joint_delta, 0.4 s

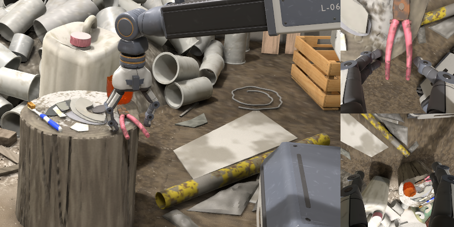R joints 19 97 18 0 -97 -109, 460 -314 533, 0 0 -100, 0 100 0, 126, tips 0 -75 146, 12 74 147, -12 74 147. L joints -24 75 217 1 -75 48, 615 -86 320, 1 -1 -100, -91 -41 0, 63, tips 0 41 145, 12 -38 147, -12 -41 146. Torso joints 216. Camera 393 1152 890, 9 -91 -40, -99 -12 5

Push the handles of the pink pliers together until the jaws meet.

L500502499500498500501t500500500i500498500m500500500
